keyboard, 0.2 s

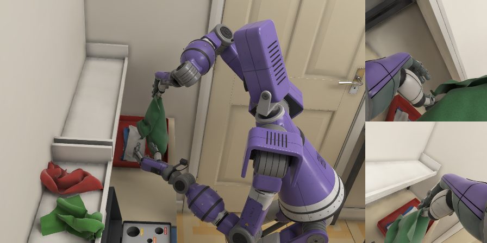R -16 897 1380, -24 96 11, -41 -21 89, 0, tips 15 39 125, 25 47 125, 6 50 127, -10 43 56. L -45 1098 1311, -31 -14 94, 95 0 31, 36, tips 15 -21 124, 24 -72 126, 6 -73 126, -10 -40 66. Base. Camera 1305, 6 59 80, 100 -9 0

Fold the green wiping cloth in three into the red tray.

L> a5 r1 w12
